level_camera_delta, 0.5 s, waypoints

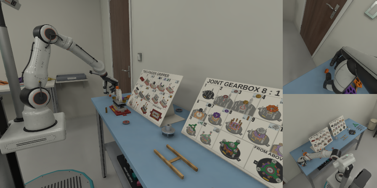R -288 360 1335, 0 100 0, 55 0 83, 16, tips 24 40 155, 24 93 157, 9 61 105, -14 57 94, -31 55 85. Base. Camera 387, 0 26 96, 100 1 0

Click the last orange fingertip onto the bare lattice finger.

R500528500500500500500t500500500i500500500m500500500r500500500l500500500 B500500500
